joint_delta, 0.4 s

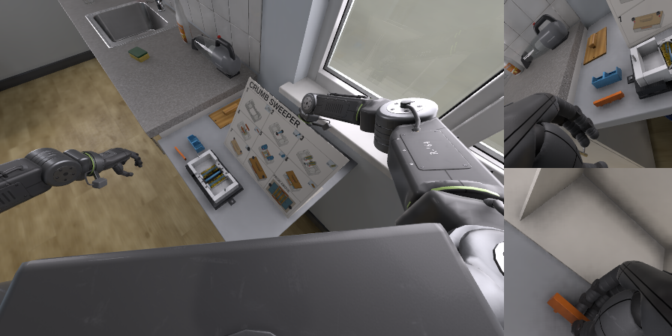R joints 73 30 -110 53 118 -62 -105, 547 -233 22, 13 -26 -96, -44 85 -29, 3, tips 13 31 104, 20 47 105, 5 47 105, -8 34 55, -18 33 49. L joints 98 89 -128 116 71 -26 8, 423 363 133, 0 0 -100, -90 43 -1, 24, tips 13 -21 104, 20 -57 105, 5 -58 105, -8 -34 55, -18 -32 50. Torso joints 851. Base. Head -5 62. Camera 118 -4 652, 47 -4 -88, -9 -100 0

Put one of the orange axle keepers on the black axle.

R530525500550491489529497t502516494i498491496m499492496r500500497l501500497 L500500500500499500500500t500500500r500500500l500500500 B500500500
